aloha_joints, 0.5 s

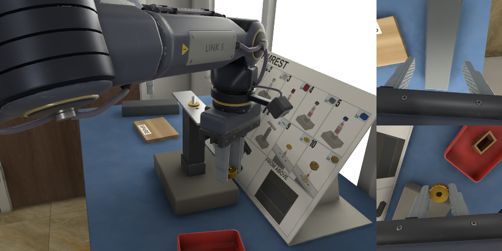R joints 19 61 52 68 -64 82 -86, 594 -165 138, 0 0 -100, -85 -52 0, 29. L joints 24 52 0 54 -19 67 -27, 582 458 96, 0 0 -100, 17 99 0, 76. Torso joints 573. Base. Camera 368 -645 467, 27 87 -42, 95 -30 0
[0.412, 0.908, -0.006, 0.941, -0.339, 1.165, -0.471, 0.69, 0.326, 1.068, 0.907, 1.193, -1.119, 1.438, -1.495, 0.26, 0.573, 0.000, 0.000, 0.000]

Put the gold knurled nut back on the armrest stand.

[0.412, 0.909, -0.006, 0.941, -0.339, 1.164, -0.471, 0.69, 0.287, 1.000, 1.003, 1.099, -1.098, 1.607, -1.901, 0.00, 0.573, 0.000, 0.000, 0.000]
